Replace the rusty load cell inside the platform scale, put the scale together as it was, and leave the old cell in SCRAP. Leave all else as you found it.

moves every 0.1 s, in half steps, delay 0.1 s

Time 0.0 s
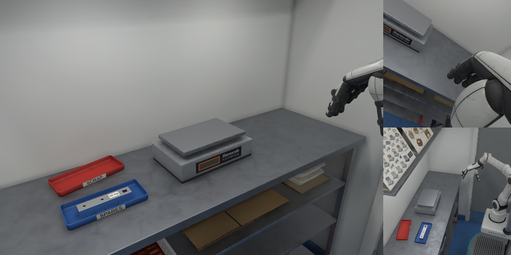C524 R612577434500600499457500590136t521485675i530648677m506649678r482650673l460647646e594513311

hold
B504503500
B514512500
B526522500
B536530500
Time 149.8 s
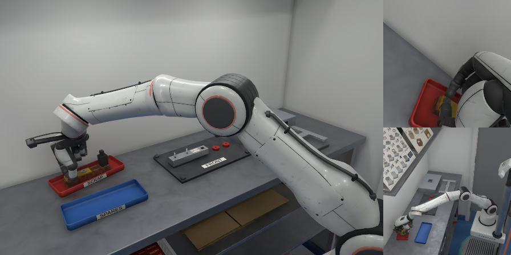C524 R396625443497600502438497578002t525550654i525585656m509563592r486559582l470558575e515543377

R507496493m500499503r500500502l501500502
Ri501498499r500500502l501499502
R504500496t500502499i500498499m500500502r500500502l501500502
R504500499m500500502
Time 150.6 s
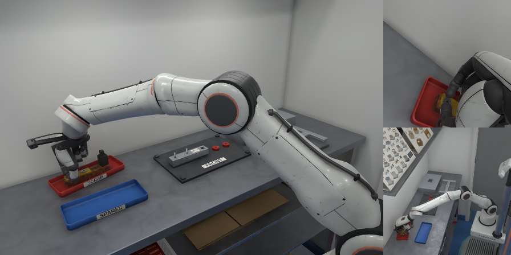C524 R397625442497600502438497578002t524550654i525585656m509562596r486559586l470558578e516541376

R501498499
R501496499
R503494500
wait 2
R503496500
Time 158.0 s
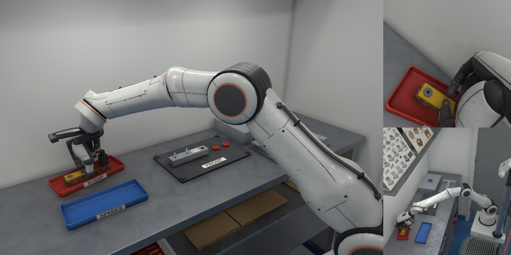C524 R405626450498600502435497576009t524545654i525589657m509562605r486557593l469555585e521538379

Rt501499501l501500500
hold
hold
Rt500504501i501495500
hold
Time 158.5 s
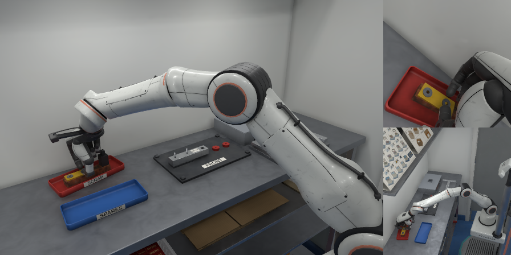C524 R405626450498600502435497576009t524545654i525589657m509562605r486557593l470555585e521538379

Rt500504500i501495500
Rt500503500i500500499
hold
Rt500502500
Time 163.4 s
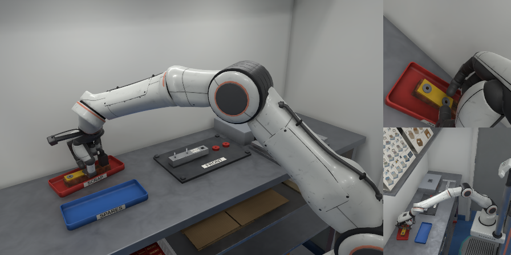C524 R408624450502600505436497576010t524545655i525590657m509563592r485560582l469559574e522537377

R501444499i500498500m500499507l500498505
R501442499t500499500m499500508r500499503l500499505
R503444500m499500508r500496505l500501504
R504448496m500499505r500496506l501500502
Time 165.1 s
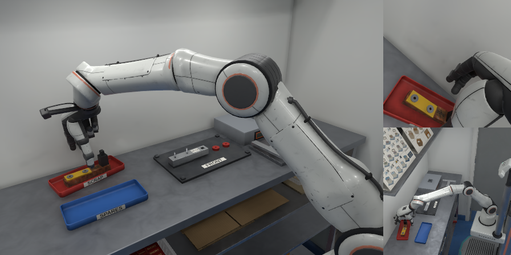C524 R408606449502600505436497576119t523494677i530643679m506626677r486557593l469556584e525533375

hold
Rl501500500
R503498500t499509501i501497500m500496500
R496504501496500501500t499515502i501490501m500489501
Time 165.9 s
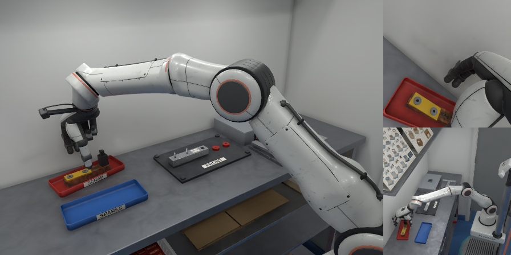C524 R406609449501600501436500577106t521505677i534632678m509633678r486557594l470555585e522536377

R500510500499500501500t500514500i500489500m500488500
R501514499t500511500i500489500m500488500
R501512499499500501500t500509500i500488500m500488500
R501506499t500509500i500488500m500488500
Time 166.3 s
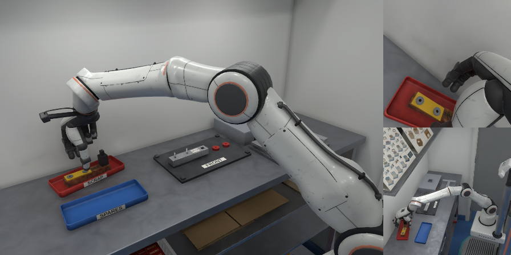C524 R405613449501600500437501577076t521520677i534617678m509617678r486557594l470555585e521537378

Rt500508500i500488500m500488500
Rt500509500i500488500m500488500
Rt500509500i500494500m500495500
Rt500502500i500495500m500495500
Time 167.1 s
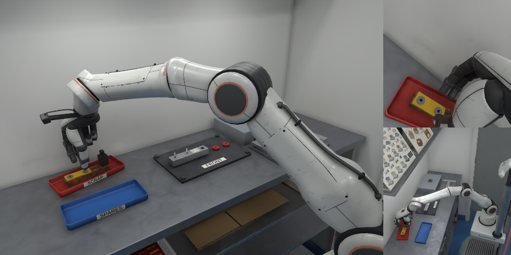C524 R405613449500600499437501577042t521534677i534597678m509598678r486557594l470555584e521537378

Rt500503500i500498500m500498500r500500499l501500500
Rt500499500i500502500m500501500r500500502l500499502
Rt500499500m500501500l500500501
hold
hold
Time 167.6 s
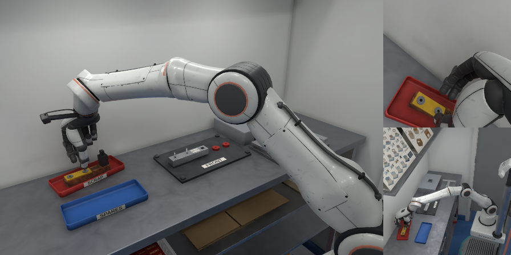C524 R405613449500600499437501577040t521536676i534597678m509597677r486557593l469555585e521537378

R493510490500502500500
R484526482
R487542484
R499544496
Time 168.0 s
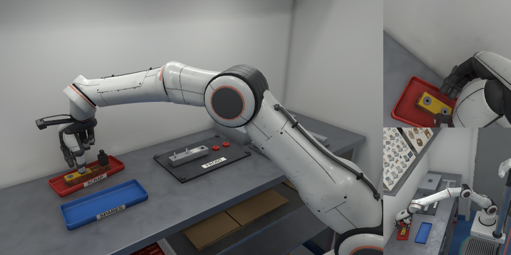C524 R403616447500600499437501578040t521536676i534597678m509597677r486557593l470556585e520539378

R504530501
R503508500
hold
Rt500502500i500498500m500498500
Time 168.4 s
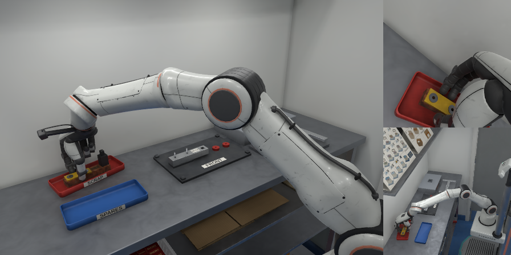C524 R403623447500600499437501578040t521536676i534597678m509597677r486557593l470556585e519540378

Rt500504500i500496500m500496500
Rm500496500
Rt500503500i500496500m500500501
Rt500503500i500496500m500501500
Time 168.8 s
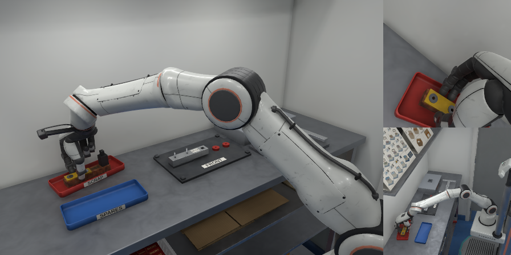C524 R402623447500600499437501578033t522539676i534594678m509594678r486557593l470556585e519540378

Rt500499500i500501500m500499500
Rt500502500i500500499m500497499r500500498l501500498
Rt500504499i500499499m500496499r500500496l501500496
Ri500498500r500500496
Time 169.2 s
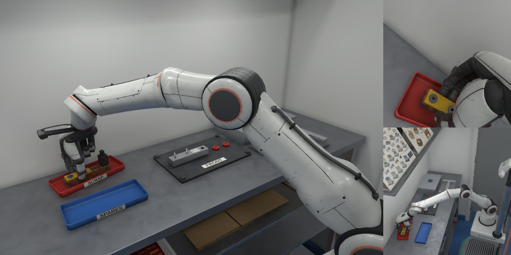C524 R402623447500600499437501578031t522541676i534593677m509594678r486557592l470556583e519540378

Rt500504499i500498500m500497499r500500496l501501496
Ri499497500r500500496l501501496
Rr500501496
Rr500501496l500501497
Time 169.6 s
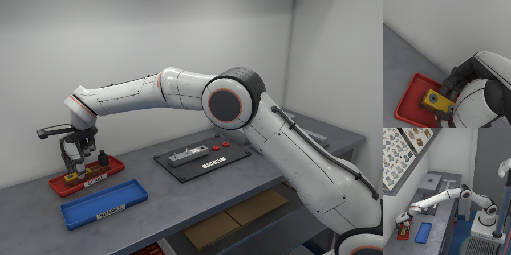C524 R402623447500600499437501578029t521542676i533592678m509593677r486557587l470557578e519540378

Rr500501497l500501497
R503496500r500501497
R503494500t500504499r499502498l500501498
R503492500
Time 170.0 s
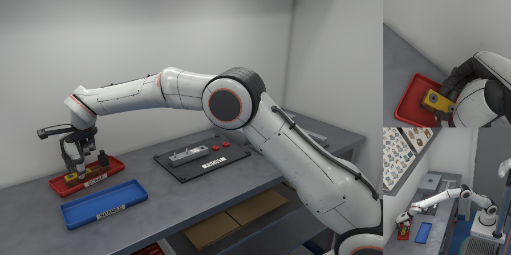C524 R403623447500600499437501578029t521542676i533591678m509592677r486558583l470558575e519540378

R503490500
R501488499
R501488499
R501488499
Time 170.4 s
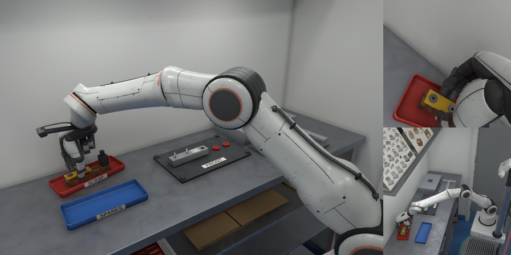C524 R402621447500600499437501578029t521542676i533592678m509592677r485559582l469559574e519540378

R504488499
hold
hold
hold
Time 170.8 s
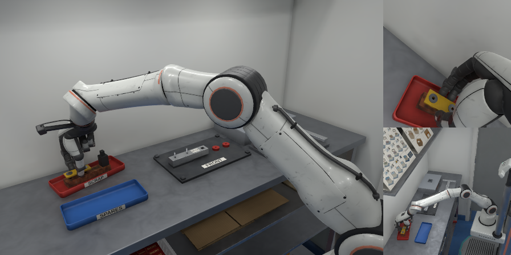C524 R403620447500600499437501578029t521542676i533592678m509592677r485559582l469559574e519539378

hold
R503480500
R503462500
R510448501
R520444503
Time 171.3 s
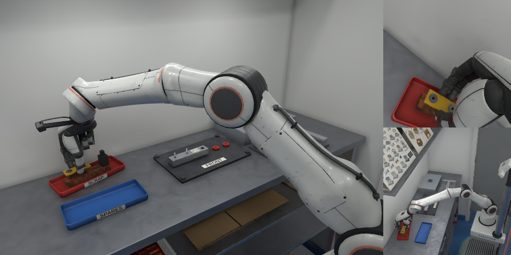C524 R403616447500600499437501578029t521542676i533592678m509592677r485559582l469559574e519539378

R540444508
R559450514500502500500
R574466517
R582480520
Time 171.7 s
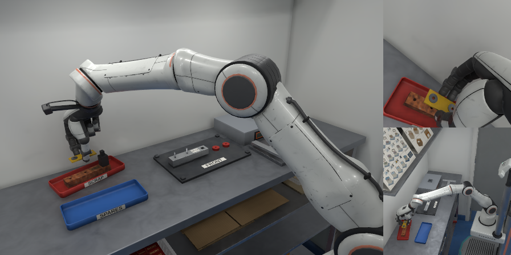C524 R410606449500600500438500578029t521542676i533592678m509592677r485559582l469559574e526532376

R589494521500502500500
R586498521
R586500521499502499500
R586500521
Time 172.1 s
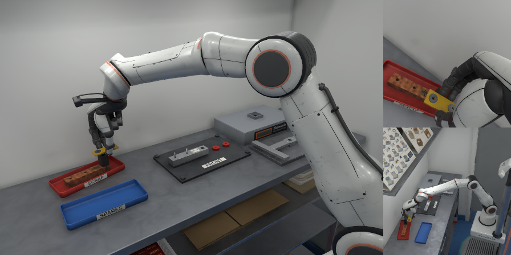C524 R428604453499600500439500579029t521542676i533592678m509592677r485559582l469559574e539523374

R588500520500502497500
R586500521
R588500523500502500500
R586500521499504499500
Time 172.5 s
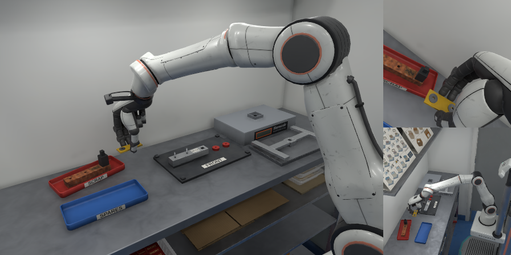C524 R447604458500600500440500580029t521542676i533592678m509592677r485559582l469559574e550517371

R586500521
R586500521
R585500520501502499500
R582500520
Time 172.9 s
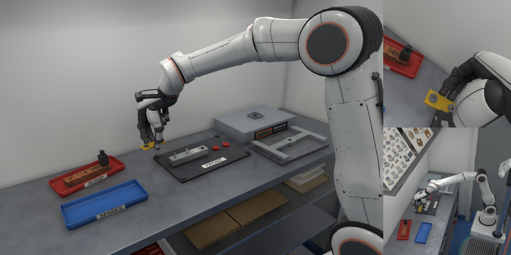C524 R465605463500600499441500581029t521542676i533592678m509592677r485559582l469559574e559514367

R571502517
R555504513499502499500
R547510510
R541516510
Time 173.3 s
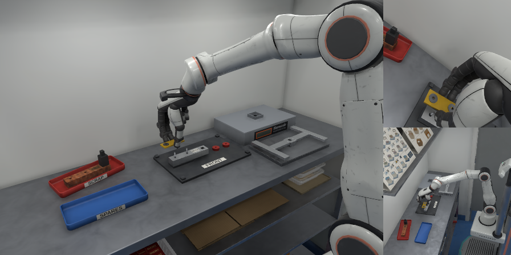C524 R480606467499600500442500581029t521542676i533592678m509592677r485559582l469559574e565512365

R524522504
R510524501
R501516499
R501504499
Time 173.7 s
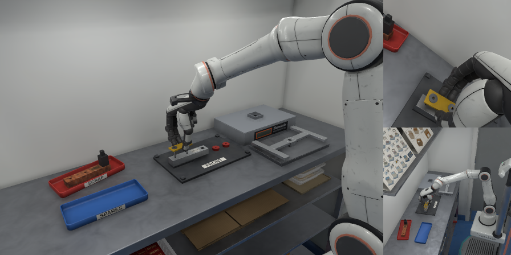C524 R486611469500600499442501582029t521542676i533592678m509592677r485559582l469559574e566512365

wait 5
R501498499
hold
hold
R501498499
R503498500499500504500
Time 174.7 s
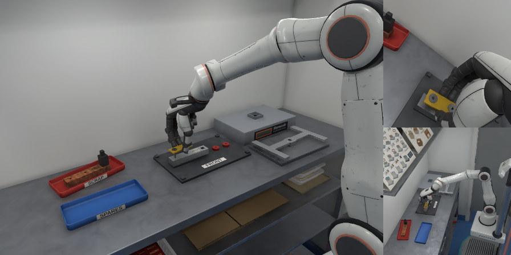C524 R486612469500600499442501582029t521542676i533592678m509592677r485559582l469559574e566512365

R504500499497500506500
R506500500496502507500
R503502500
R503504500
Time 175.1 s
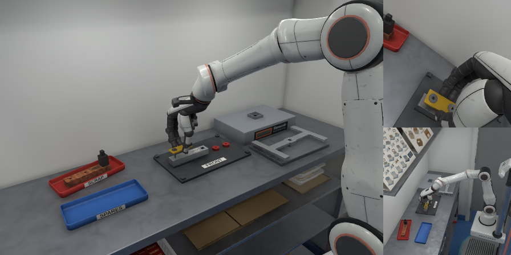C524 R486612468497600497443500582029t521542676i533592678m509592677r485559582l469559574e566512365

R503504497
R503502497
R501502499
R501502499
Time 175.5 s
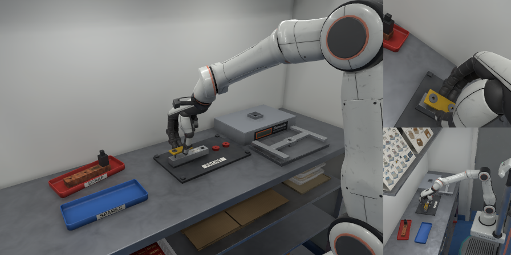C524 R486613468496600497443500582029t521542676i533592678m509592677r485559582l469559574e566512366

R503502500
R503502500
R501504499
R501506499
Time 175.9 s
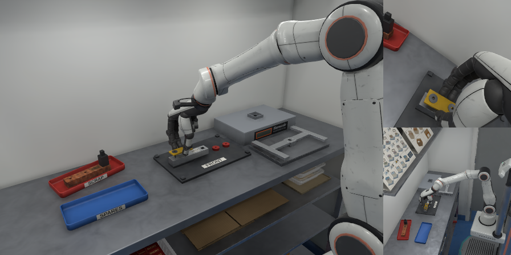C524 R486614469496600497443500582029t521542676i533592678m509592677r485559582l469559574e566512366

R501508499
R501508499
R501508499
R501508499
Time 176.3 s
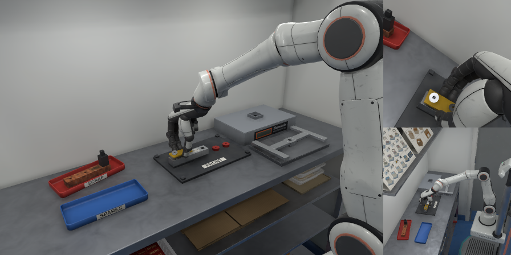C524 R486616468496600497443501582029t521542676i533592678m509592677r485559582l469559574e565512367

R503506500
R503504500
R501498499t501504500i500497499m499498500r500501499
hold
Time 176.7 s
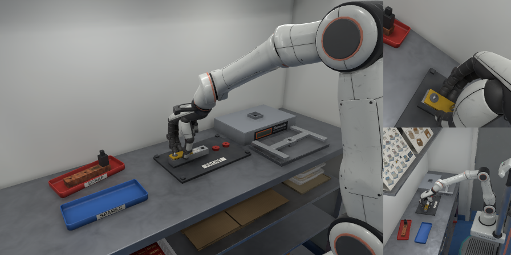C524 R486618469496600497443500582029t521542676i533592678m509592677r485559582l469559574e565513367

R501494499
hold
hold
hold
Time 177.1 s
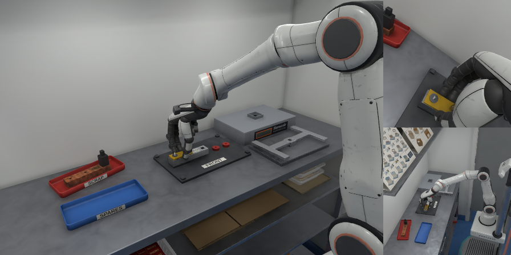C524 R486618469496600497443500582029t521541677i533591678m508592678r486560581l469559574e565513367

Rm500498500
Rt500502500i500499500m500499500
Rt500499500i500501500m500501500
Rt500499500
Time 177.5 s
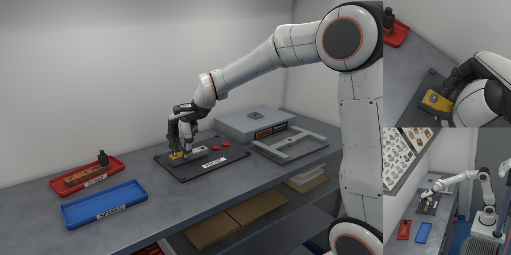C524 R486618469496600497443500582029t521541677i533591678m508592678r486560581l469559574e565513367

Rt500498500i500502500m500502500
Rt500498500i500503500m500503500
Rt500495500i500505500m500505500r500499502l500499502
Ri500503500m500503500l501497504
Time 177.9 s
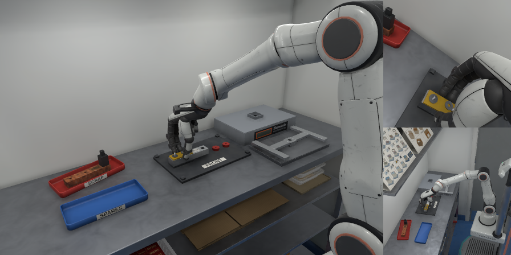C524 R486618469496600497443500582033t521539677i533594678m508594678r486560581l469559574e565513367

Ri500502500r501496505l501497505
Rr500498508l501497505
Rl501498504
Rr499501505l501500502
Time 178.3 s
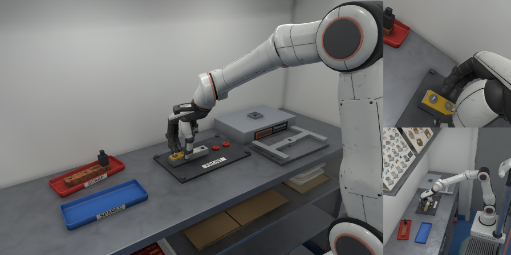C524 R486618469496600497443500582041t521535677i533597678m508597678r486556587l470555579e565513367

Rr500500503l501500502
R501482499r500500503
R501460499l500500502
R501448499l500501501
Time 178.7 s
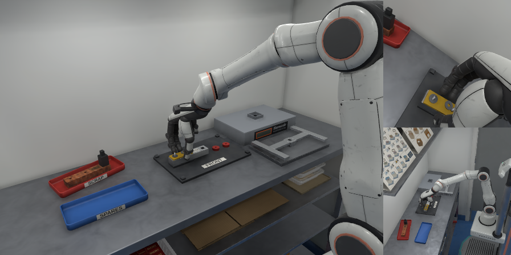C524 R486617468496600497443501582041t521535677i533597678m508597678r486557592l470554582e565512367

R503452497l500501501
R501470499l500501501
R503486500
hold
